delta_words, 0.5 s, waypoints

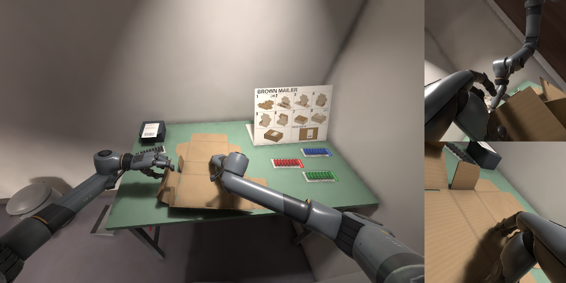R 25 637 439, 0 100 3, -41 -3 91, 96, tips 17 -11 122, 29 106 123, 6 107 125, -18 107 121. L -174 533 372, 69 72 6, -71 70 -6, 35, tips 17 -11 113, 27 -82 114, 6 -44 75, -13 -40 67. Base. Head -1 45. Camera 653, 0 70 71, 100 0 0

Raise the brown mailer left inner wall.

R right 2 down 14 near 1 tipaway 0 close 9t503504501m500499501r500500500 L left 80 up 19 away 7 tipnear 1 tipleft 7 open 1t501501501i500500500m500500500r500500500
